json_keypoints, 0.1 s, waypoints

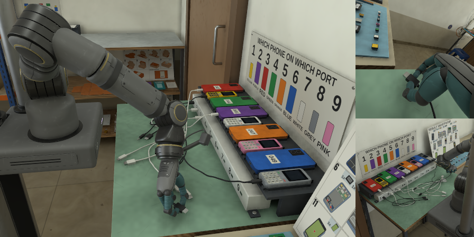R 377 -308 22, 30 -22 -93, -59 -81 0, 6, tips 17 25 90, 15 50 92, 5 38 53. Base. Camera 297 -776 502, 14 88 -46, 99 -15 1
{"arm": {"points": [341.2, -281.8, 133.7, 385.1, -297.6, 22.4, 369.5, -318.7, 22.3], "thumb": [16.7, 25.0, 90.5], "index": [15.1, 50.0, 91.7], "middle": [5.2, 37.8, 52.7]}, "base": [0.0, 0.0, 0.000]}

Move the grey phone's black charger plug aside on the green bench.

{"arm": {"points": [354.4, -262.7, 140.1, 399.6, -270.5, 28.7, 391.9, -289.0, 28.7], "thumb": [17.4, 31.2, 88.3], "index": [16.1, 43.5, 88.6], "middle": [5.2, 37.8, 52.6]}, "base": [0.0, 0.1, 0.000]}
